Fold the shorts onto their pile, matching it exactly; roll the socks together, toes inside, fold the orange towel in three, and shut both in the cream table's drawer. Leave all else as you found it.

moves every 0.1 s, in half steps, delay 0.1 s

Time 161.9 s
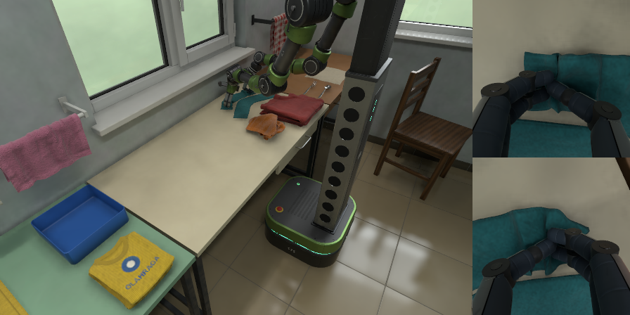C538 R509704682496596529588489547000t500497642i512505644m488505644e595639622 L474704636471596494515511598000t500504641i512494644m488492644e533633550

Rt500509496i500492497m500491497 Lt500486493i500512495m500514495
Rt500516490i500486493m500485493 Lt500485492i500513494m500515494
Rt500517490i500485493m500485493 Lt500484491m500515493
Ri500486493 Li500513494m500516493
hold
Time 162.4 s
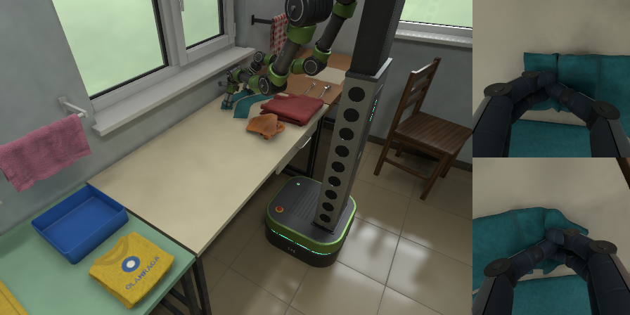C538 R509704682496596529588489547000t500499641i512503644m488503643e595639622 L474704636471596494515511598000t500502640i512497643m488492644e533633550

hold
Rm500486494 Lt500485491
Lm500517493
hold
Rt500516491m500486493 L501502498
R500500500t500513492i500488494m500488494 L501500498t500487493i500510495m500515494
R500496500t500504498i500496498m500496498 L501498498t500496499i500503499m500508498
R501492498t500490503i500508502m500508502 L501494498t500509504i500492503m500497501
R501490498t500486505i500511503m500512503 L501492498t500513505i500489503m500493502
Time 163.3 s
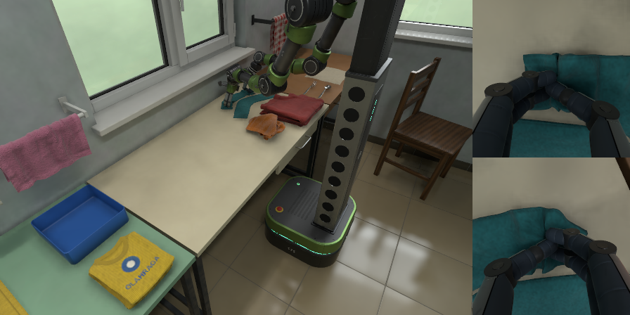C538 R509703682496596529588489547000t500498641i512503644m488503644e595639622 L474703636471596494515511598000t500503641i512496644m488493645e533633550

R501488498t500485504i500513502m500514502 L501490498t500517505i500487503m500489502
R501490498m500510502 L502490497t500512502
R501492498t500492501i500508501m500508501 L502490497t500508500i500492500m500492500
R501492498497500501500 L501492498501500498500i500495500m500496500
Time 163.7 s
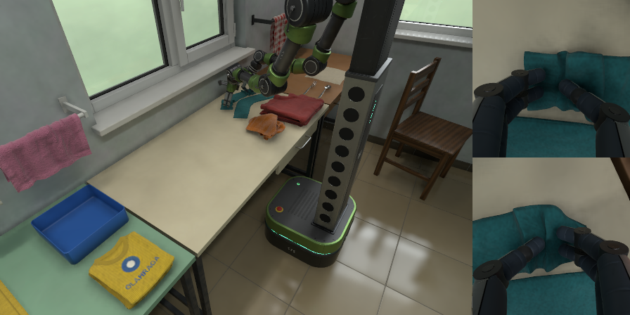C538 R509702682496596529588489547018t500482646i512516646m488517647e595639621 L475702636471596494515511598020t500519646i512483647m488482647e533633549

R501492498496500500500t500494500i500506500m500506500 L500492500502500497500t500504500i500494500m500495500
R499492497496500500500m500504500 L500492500501500494500
R499494497494500499500t500495500i500506500m500505500 L502492501501500494500t500505500i500494500m500494500
R498494496494500499500t500496500m500504500 L502494501501500494500i500496500m500496500
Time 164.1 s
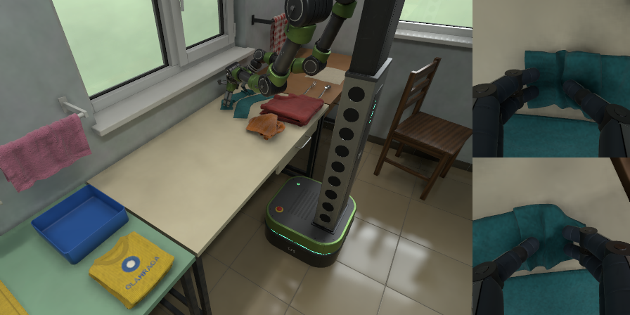C538 R509701682496596526588491547029t500476646i512522646m488523647e594639622 L475701636474596495516509598029t500524646i512477647m488478647e532633549

R498494496494500499500t500495500i500506500m500506500 L503494502501500494500t500506500i500494500m500494500
R497494494494500499500t500496500 L502494504501500494500i500496500
R497494494494500499500t500494500i500506500m500506500 L502494504501498494500t500506500i500494500m500494500
R497496494493502500500t500496500 L502496504501498494500t500504500i500496500
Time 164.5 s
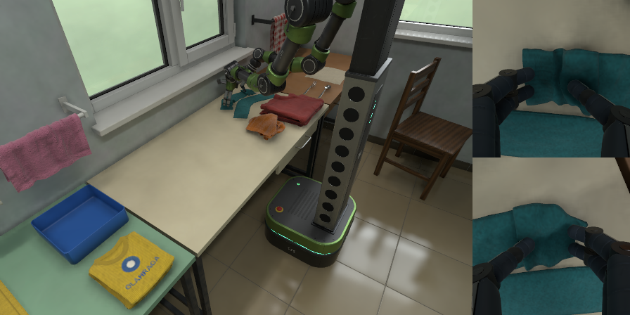C538 R508700681497597522588492548040t500471646i512528647m488528647e593638624 L475700637478597495516508598041t500529646i512472647m488472647e531632550

R496496495493502500500t500494500i500506500m500505500 L502496504501500494500t500505500i500495500m500495500
R496494495494500499500 L504496505501500494500t500504500i500496500m500496500
R496494495494500499500t500494500i500506500m500506500 L504496505502500492500t500506500i500494500m500494500
R499496495494500499500 L504496505m500496500
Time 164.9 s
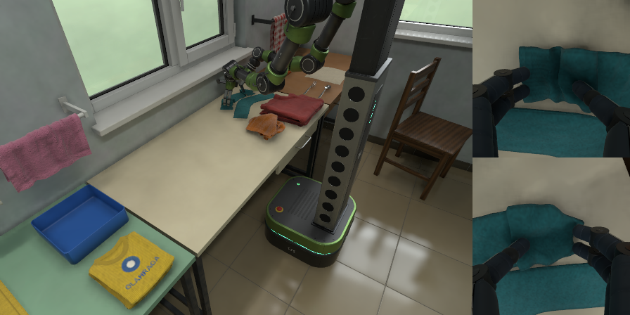C538 R507699681497598519588493547050t500466646i512533647m488533647e592638624 L475699638482598496516507599050t500534645i512467647m488467647e531632551

R499498495494500499500t500494500i500506500m500506500 L503496502503500495500t500506500i500494500m500494500
R499496495494500499500t500496500 L503496502501500494500
R498496496493500500500t500495500i500506500m500506500 L502496501502500492500t500505500i500494500m500494500
R498496496493502500500 L500498500501498494500t500504500i500496500
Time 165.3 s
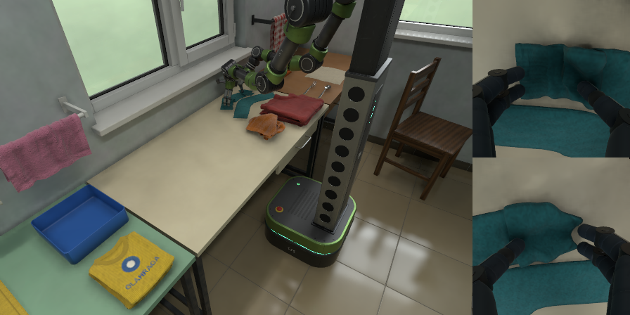C538 R507699680498599514588495548062t500460646i512539647m488538647e591637626 L476699639486599497516505599062t500540645i512461647m488461647e530631552

R499498497t500496500 L500500500501498494500i500496500m500496500
R501500498t500498500i500502500 Lt500502500
R501506498498500499500 L501504498501500498500
R501512498 L501512498
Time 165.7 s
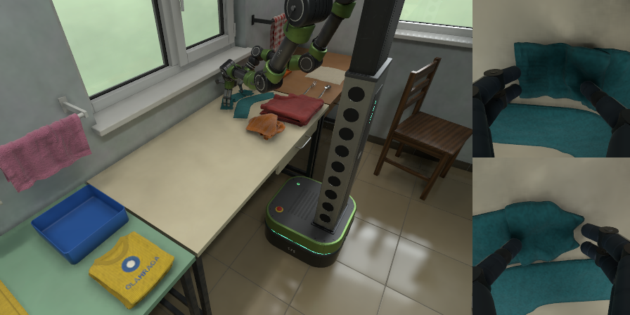C538 R506699680498599512588496547069t500456646i512542647m488542647e590637627 L476699639489599497515504599069t500543646i512457647m488457647e528630553

R501518498m500501500 L501518498
R501520498 L501520498
R501518498 L502518497
R501514498 L502516497
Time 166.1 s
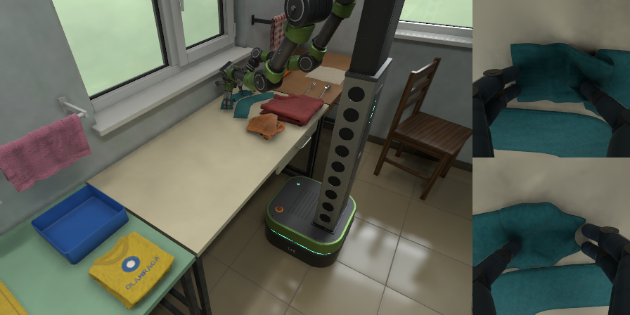C538 R506703680499599511588496547069t500456646i512543647m488543647e589636627 L476703639489599498515504599069t500544645i512457647m488457647e528630553

R502510497 L502512497
Rt500499500 Lt500501500
hold
hold
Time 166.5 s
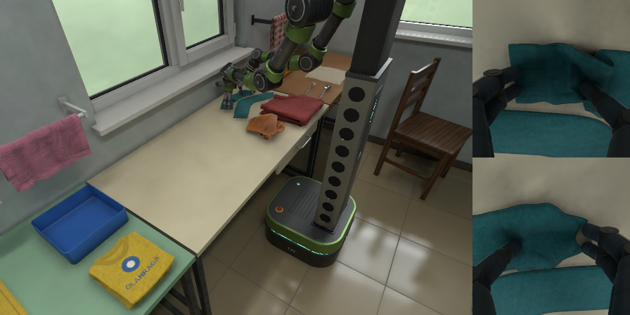C538 R506703680497599511588497547069t500457645i512543647m488543647e589636627 L476703639489599499515502599069t500543645i512457647m488457647e528630553

Rt500502500i500498500m500499500 Lt500498501i500502500m500502500
R501508498t500506500i500495500m500495500 L502508497t500492500i500506500m500506500
Rt500502500i500498500m500499500 Lt500484499i500512499m500512499
Rt500510499i500493499m500493499 L504510498t500476495i500518497m500518497
R502506497t500503501i500497500m500497500 L504508498496500500500t500475494i500519496m500520496
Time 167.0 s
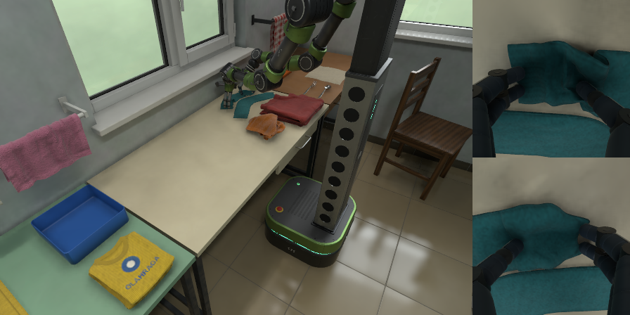C538 R506703679497599511588498547063t500459645i512539646m488540647e589636627 L476703640489599499515503599046t500530644i512468646m488467646e528630553

Rt500506500i500495499m500495499 Li500514497m500514497
R502506497t500514499i500489499m500489499 L502502501t500497500i500504500m500505500
Rt500523495i500483497m500482497 Lt500510504i500495502m500495502
R504506498503500495500t500527493i500480496m500479496 Lt500518505i500489503m500489503
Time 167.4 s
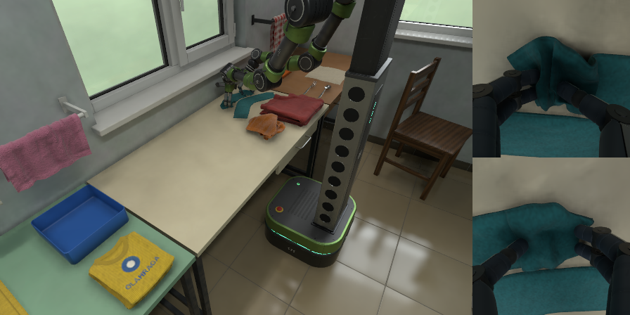C538 R505704679497599511588497547039t500472644i512528645m488529645e589636627 L476704640489599497515504599023t500518641i512478644m488478644e527629554

Ri500484497m500484497 L500500500497500501500t500513504i500492502m500491503
R499502497t500507499i500491499m500492499 L501502498t500510503m500492503
Rt500500503i500497501 L503504499t500504502i500499501m500497502
R497498498501500498500t500494504i500503502m500503502 Lt500498500i500503500m500502500
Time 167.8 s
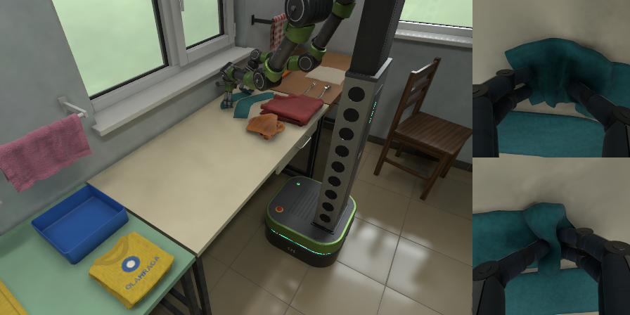C538 R506704679499599512588495547009t500489640i512514643m488515643e589636627 L476703640489599497515505599041t500528645i512470646m488470647e527629555

Rt500489505i500507503m500507503 L503506499t500492499i500508499m500508499
Rt500486504i500510503m500510503 L503506499497500501500t500484495i500514496m500514496
R499502497501500498500t500489504i500507502m500507502 Lt500477492i500519495m500520495
Rt500490504m500505502 Lt500481492i500516495m500517495
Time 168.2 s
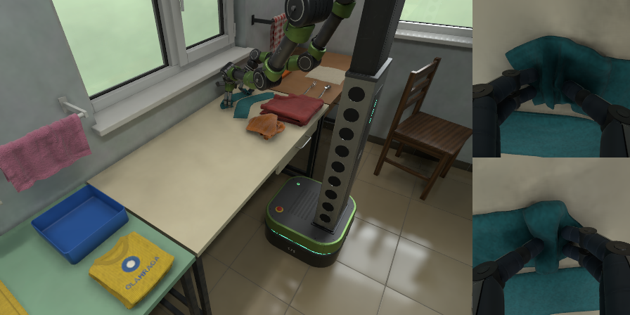C538 R505704679500599512588494547023t500482643i512521646m488521646e588636627 L476704641488599496515506599021t500518642i512480644m488479644e527628555

R500504496t500494503m500502501 L502500501498500499500t500489497i500510498m500511498
R500504496499500497500t500500501i500496499m500497499 Lt500498501i500504500m500504500
R500506496500500496500t500507498i500492498m500491497 L502500501497500501500t500501503i500501501m500501501
R499506495t500514495i500486496m500486496 L500500500t500502503i500500501m500500501
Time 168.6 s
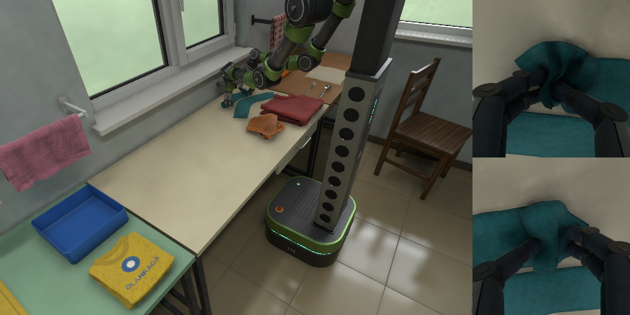C538 R505703679500599512588494547024t500481644i512522646m488523646e588636627 L476704641489599495515507599002t500507639i512488643m488489643e527628556

R500506496502500497500t500520491i500482494m500482494 L500500500497500501500t500502502i500500501m500500501
R499504497502500497500t500518492i500484495m500484495 L502500501497500501500t500501502m500500502
R499500497502500497500t500512495i500488496m500488496 L502500501497500501500t500499500i500502500m500501501
R499498497502500497500t500510496i500490497m500490497 L502500501496500500500t500494498i500506498m500505499
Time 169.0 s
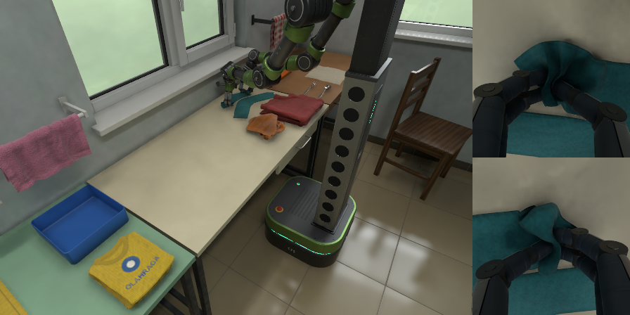C538 R504704678503599513588491547000t500494639i512510643m488511643e587636627 L476704641488599493515509598005t500510642i512488644m488488644e527627557

R499500497502500497500t500512495i500488496m500488496 L502502501496500500500t500491497i500508498m500508498
R499500497503500495500t500513494i500487495m500487495 L502502501495500501500t500488494i500511496m500511496
R499500497503500495500t500514493 L503502499495500501500t500486493i500513495m500513495
R499500497t500515493i500485494m500485494 Lt500483491i500515493m500515494
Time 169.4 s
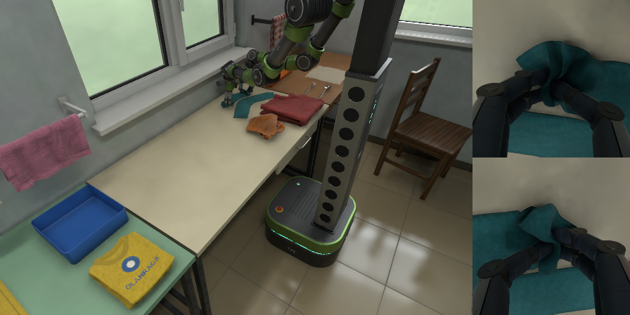C538 R504704678505599515588488547000t500494640i512510644m488510644e586635627 L476704642488599490515512598000t500507642i512490644m488490644e526626559

R499500497502500497500t500515492 L500500500497500501500
R499500497
Rt500516492i500484493m500484493
Ri500485493 L501502498t500485492i500515494
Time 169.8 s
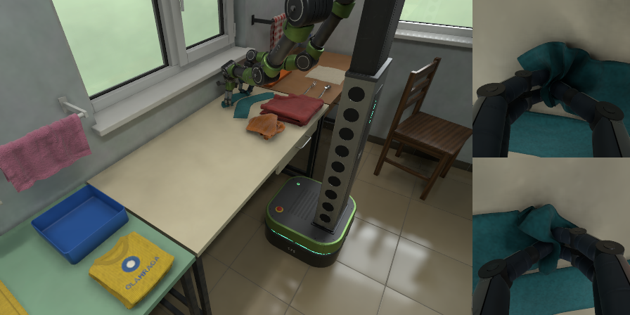C538 R504704678507598516587486547000t500494641i512509645m488510644e585635628 L476704642488598488515514598000t500506641i512490644m488491644e526625560

Lt500484491
Ri500484493 Lt500483491i500516493m500515494
Rt500516491
hold
Rm500483493 Li500516493
Ri500484492
hold
Lm500516493
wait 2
R503496499 L503496495
R505488499 L504488493
R509478496t500517491 L508480491t500482490
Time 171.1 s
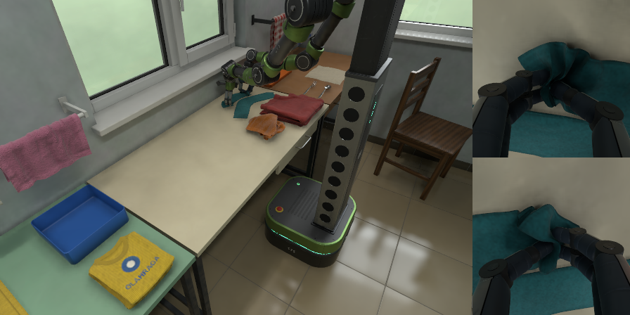C538 R504704678508598516587486547000t500494641i512509645m488510645e585635628 L477704642488598488515514598000t500506642i512490645m488491644e526625560

R513470494 L510470487
R518466492 L514464483
R521462491i500484492 L515462481
R521462491 L516462479
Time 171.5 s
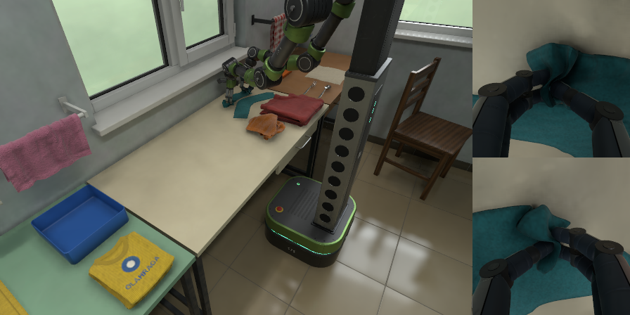C538 R507699677507598516587486547000t500494641i512509645m488510645e588636626 L478699639488599488515514598000t500506642i512490645m488491644e528628557

R523462492m500483492 L516462479
R524460491 L519462479
R527458490 L520460477
R529460489 L521460475
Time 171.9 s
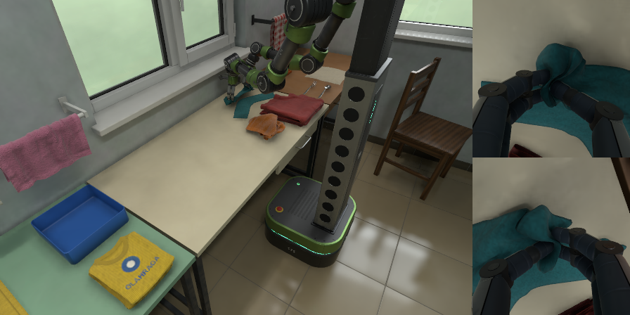C538 R511691676507598516587486547000t500494641i512509645m488510645e592638623 L482691635487599488515514598000t500506642i512490645m488491644e532632551

R530464487 L522462474
R531472486 L524470474
R531478486 L524478474
R531490486 L524492474
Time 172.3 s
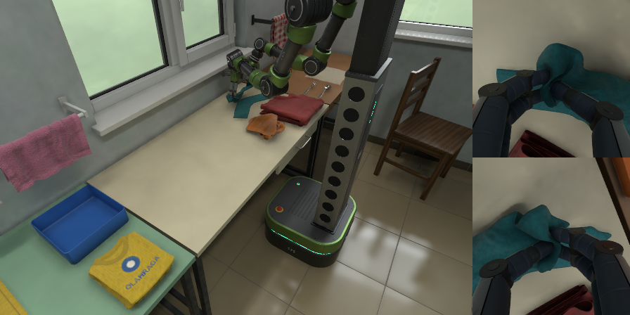C538 R516686674507598516587486547000t500495641i512509645m488510645e595639621 L485686632487599488515514598000t500506642i512491645m488491644e534634548

R530502485 L524502474
R531514483 L527514474
R533522482 L527522474
R533530482 L528530472
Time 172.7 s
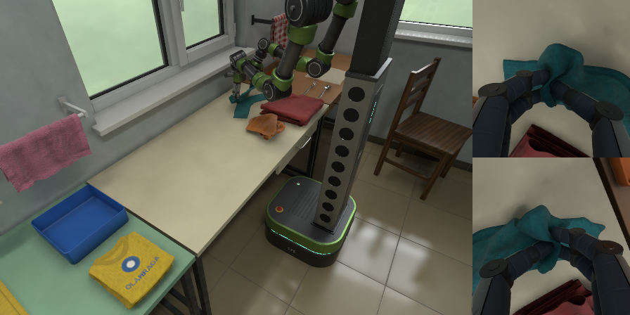C538 R522687671507598516587486547000t500495641i512508645m488510645e601641617 L490687627488598488515514598000t500506642i512491645m488491644e539637542

R531532483 L526532475
R526532483 L526534478
R523532483 L524534482
R522534485 L523534483
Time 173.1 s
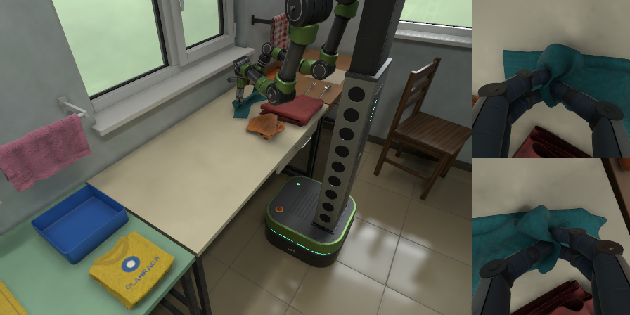C538 R527692669507598516587486547000t500495641i512508645m488510645e605642614 L495693623488598488515514598000t500506642i512490645m488491644e541639538

R521534487 L521534484
R519534488 L520534486
R516532488 L516532488
R510526490 L512526491
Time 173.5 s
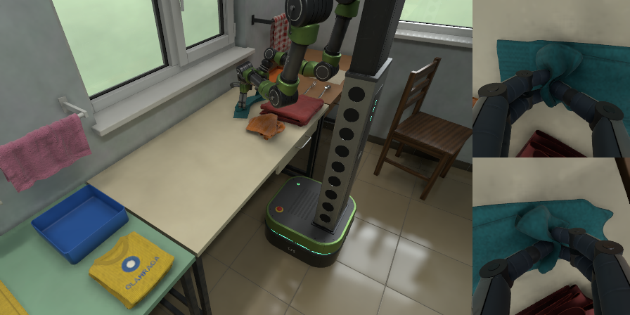C538 R530699666507598516587486547000t500495641i512508645m488510645e608643612 L498699621488598488515514598000t500506642i512490645m488491644e544640535

R508520491 L508520493
L506510497
R504504498
hold
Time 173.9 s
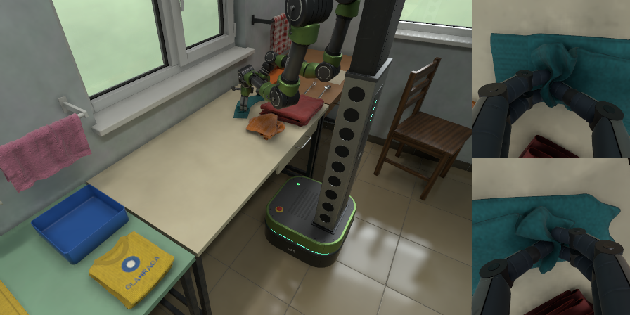C538 R531702665507598516587486547000t500495641i512508645m488510645e610643610 L500703620488598488515514598000t500506642i512490645m488491644e545640533

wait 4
R499498497
L499498497
hold
hold
hold
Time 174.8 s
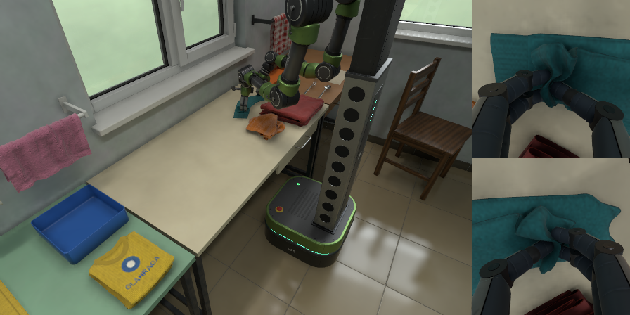C538 R531702665507598516587486547000t500495641i512508645m488510645e610643610 L499702620488598488515514598000t500506642i512490645m488491644e545641533

R498492499 L500494500
R497484501 L499486502
R495476501 L496478502
R495472501 L495472504
R489472503 L492470507
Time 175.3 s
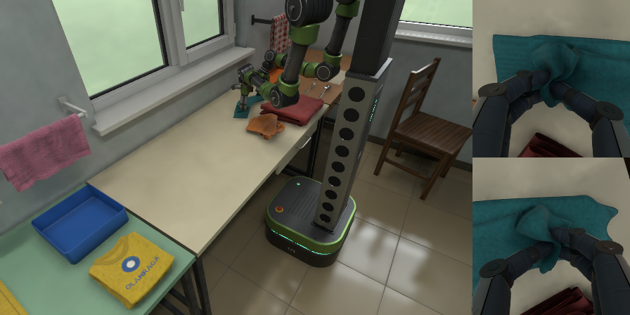C538 R530700665507598516587486547000t500495641i512508645m488510645e609643611 L499700620488598488515514598000t500506642i512490645m488491644e544640534

R485472505 L487470511
R480476507 L484476512
R476480509 L480482514
R475488511 L478488515
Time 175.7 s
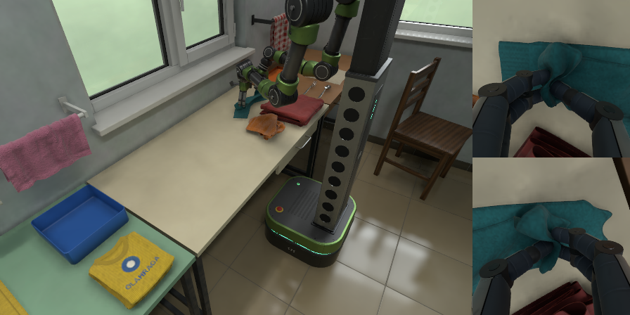C538 R528696666507598516587486547000t500495641i512508645m488510645e607643612 L497696622488598488515514598000t500506642i512491645m488491644e543640536

R477492512 L478492515
R484500507499500502500 L486500508
R495506501498500503500 L496506502503502499500i500516492
R505516496 L505516496504502500500
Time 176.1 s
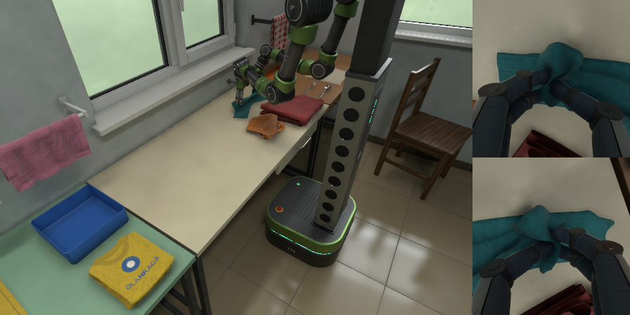C538 R524694669507599516587486547000t500495641i512508645m488510645e603642615 L493694625488599488515514598000t500506642i512491645m488491644e540638539

R511524493500500504500 L509524492504500500500
R515530490500500504500 L513532489504500500500
R516532488498500503500 L517532487
R515530490498500503500 L517530487503500499500
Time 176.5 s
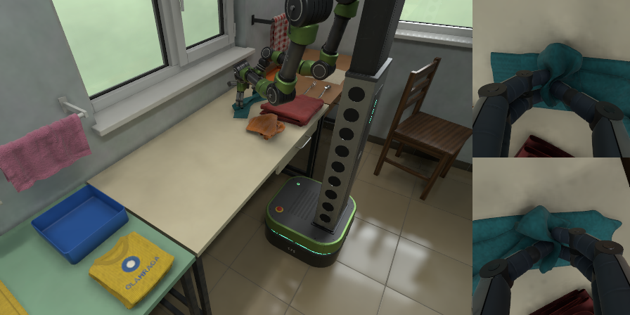C538 R525698668505599515588489547000t500495641i512508645m488510645e605642614 L494698624488599490515512598000t500506642i512491645m488491644e541639537

R515524490 L516524488503500499500
L511514493
hold
hold
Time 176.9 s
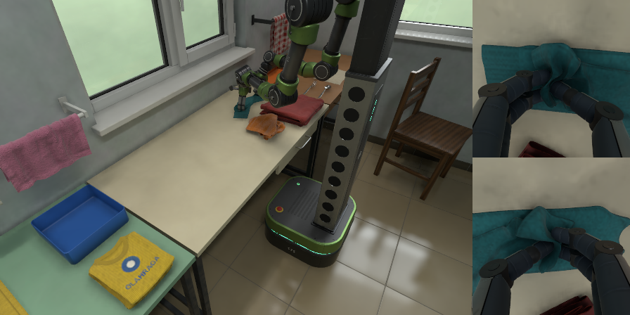C538 R527703666504599514588490547000t500494641i512508645m488510645e608643612 L497703622488599492516510598000t500506642i512491645m488491644e543640535

R501500498
hold
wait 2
R504500500499500502500t500514493i500486494m500486494 L500500496502500501500t500484492i500514494m500514494
R506500501t500513494i500487495m500487494 L500500493503500499500t500486493m500513495
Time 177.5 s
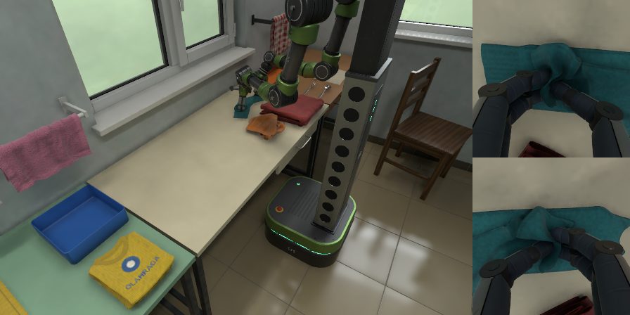C538 R527703666504599514588490547000t500494641i512508645m488510645e608643612 L497703622488599492516510598000t500506642i512491645m488491644e543640534

R509500501498500503500t500508497i500491497m500490496 L499502490504500500500t500490496i500510497m500509497
R509500501498500503500t500498502i500501500m500499500 L498502487505500499500t500501501i500501500m500500499
R508500502498500503500t500490503i500506501m500505501 L498502487t500509503i500495501m500494501
R508500502498500503500t500488504i500509502m500507502 L498502487503500499500t500511503i500492501m500492501
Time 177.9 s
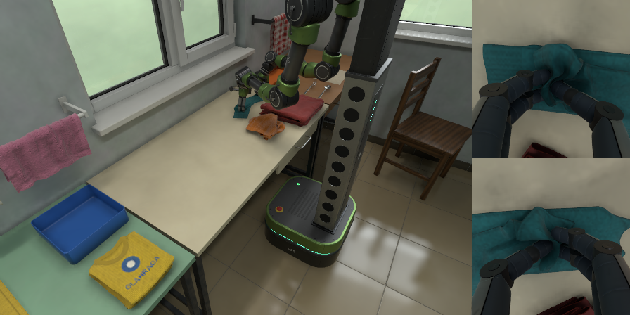C538 R529703667501599512588493547001t500492643i512510645m488510645e609643612 L497703621489599495516507599002t500509643i512490645m488490645e544641532

R508502502498500503500t500486503i500510501m500510501 L499502490503500499500t500513503i500490501m500490502
R508502502t500488502i500506500m500509501 L499502490503500499500t500512503i500493501
R508502502499500502500t500487502i500505500m500511501 L499502490503500499500t500513502i500495500m500492501
R506502501t500488501i500504500m500506500 L501504491t500514502i500496500m500492501
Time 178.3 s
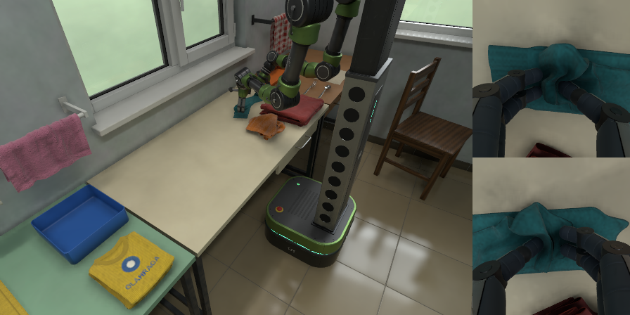C538 R530703667500599511588495547020t500481645i512518646m488519646e609643611 L496703619489599497516505599019t500518645i512481646m488482646e545641531

R506502501499500502500t500488501i500504500 L500504493502500501500t500514501m500495500
R506504501t500488501i500506501m500503500 L500504493t500513501i500495500m500497500
R508504502t500490500i500504500 L500504493t500512501m500498500
R508504502500500500500t500490500i500506500m500504500 L501504491501500498500t500512500i500495500m500496500
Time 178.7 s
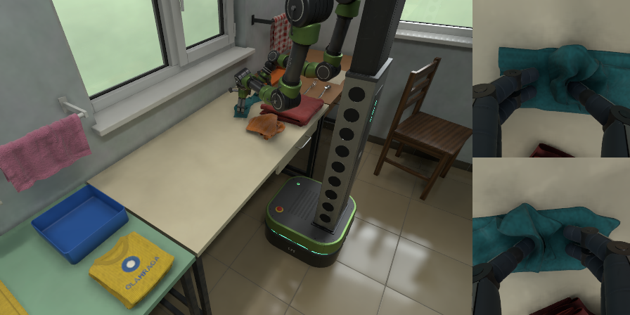C538 R531703668498599511588497547037t500470645i512524647m488524647e610643611 L496703618489599498516504599037t500530645i512476646m488475647e546641529

R506504501i500504500 L501504491
R506502501500500500500t500492500i500505500m500505500 L501504491t500509500i500495500m500495500
R506502501t500494501 L500504493
R508502502t500493501i500505500m500506500 L500504493t500506501i500495500m500495500
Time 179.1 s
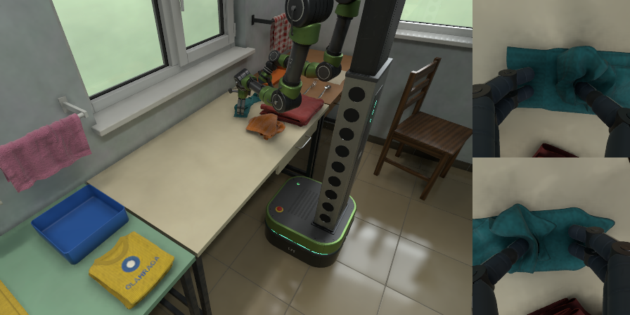C538 R532703668498599510588497547047t500464645i512528647m488528646e611643611 L496703617489599499516503599048t500537645i512472646m488472647e546642528

R508502502500500500500m500504500 L501504491500500500500i500496500
R508502502t500493500i500505500m500505500 L501504491t500506501i500495500m500495500
R505502503t500495500i500504500m500504500 L501504491t500504501
R505502503t500495500i500505500m500505500 L500504493t500505500i500495500m500495500
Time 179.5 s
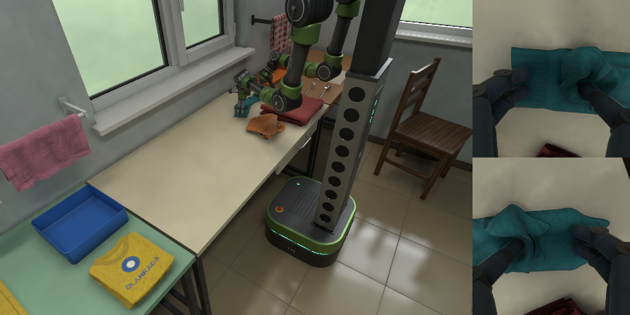C538 R533703669497599510588498547058t500459645i512534647m488533646e611643610 L496703616489599500515502599058t500541646i512466646m488467647e547642526

R506502501500500500500i500504500m500504500 L501504491
R506502501t500495500i500505500m500506500 L501504491t500505500i500494500m500494500
R506502501i500504500m500504500 L501504491i500496500
R507502504t500495500i500505500m500506500 L499504490t500505500i500495500m500494500
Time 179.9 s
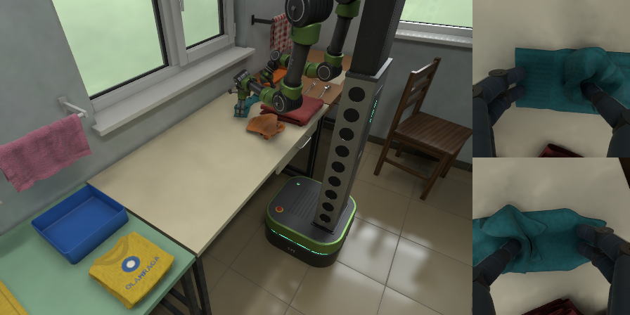C538 R534703670497599510588498547065t500456645i512538647m488538646e611643610 L496703615489599500516502599066t500545645i512462646m488462647e547642526

R508502502i500504500m500504500 L499504490
R508502502t500495500i500505500m500505500 L499504490500500500500t500505500i500495500m500495500
R506502501i500504500m500504500 L501504491i500496500m500496500
R506502501t500498501 L501504491t500502500
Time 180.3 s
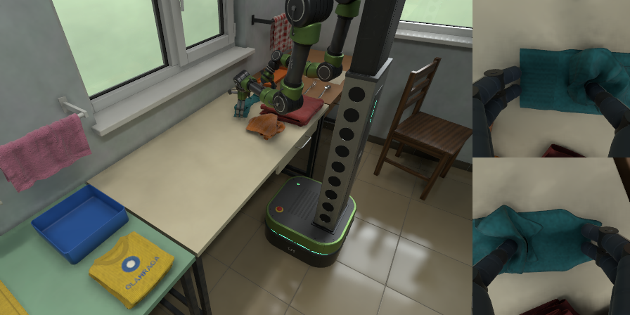C538 R535703670497599510588498547075t500451645i512543647m488543646e612643610 L495703613489599500516501599075t500549645i512457646m488457647e547642525

Lt500500501
Rt500501501 Lt500498501
R502502501t500502500 Lt500497501
Rt500503500 Lt500496500
Rt500504500 Lt500495500
Lt500494500
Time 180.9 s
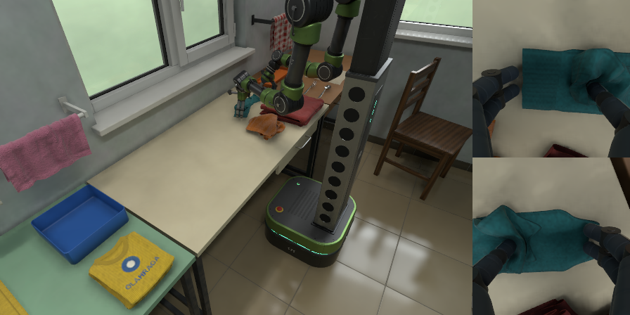C538 R536703671496599510588498547077t500451645i512545647m488545646e612643610 L495703613489599501515501599077t500549645i512455646m488455647e548642524

Rt500504500
Lt500495500
Rt500504500
hold
Lt500497501
hold
R503498499500500500500t500502501 L501500498
R503492499498500503500 L500494496501500498500
R503484499494500506500t500502501m500499500 L499484497506500497500t500497500m500501500
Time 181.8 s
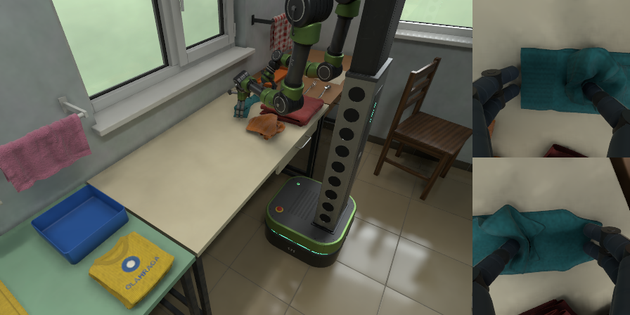C538 R536703671496599510588499547073t500455646i512545647m488545646e612643610 L495703613490599501515501599073t500545646i512455646m488455647e548642524

R501474498493500508500t500502500 L499474497509500496500
R500466500491500511500t500500499i500499500 L500466500513500494500t500500499i500501500
R500462500489500512500 L498464499516500493500t500501500
R500466500488500514500m500499500 L497466501518500492500m500501500
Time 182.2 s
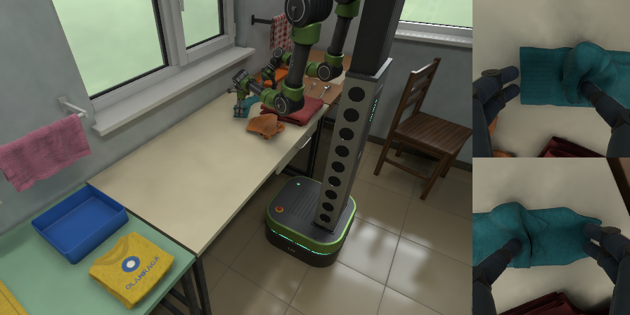C538 R536699671492599506588505547071t500457646i512544647m488544646e612643610 L495699613492600506515496599070t500543646i512456646m488456647e548643522

R500472500488498514500i500499500 L497472501518500492500i500501500
R497480498488498514500 L497480505516500493500
R492486498489500512500 L498488511515502495500
R485490494490500510500 L499492518513502494500
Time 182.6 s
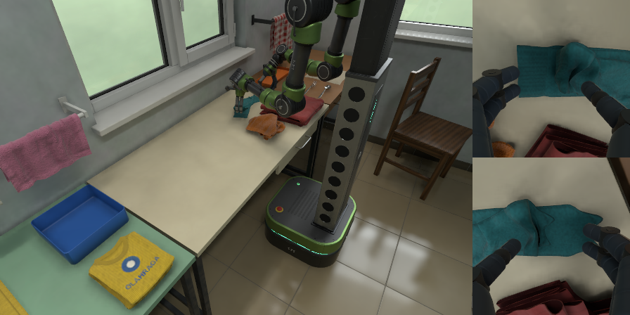C538 R535694671483599498587516547071t500456645i512544647m488544646e612643611 L495694613497599517515484598071t500544646i512456646m488456647e549643520

R476494489491500508500 L501492526512502495500
R470494485491498508500 L502494533512500495500
R466496483491498508500 L502494540512500495500
R468496484492498509500 L502496540512500495500
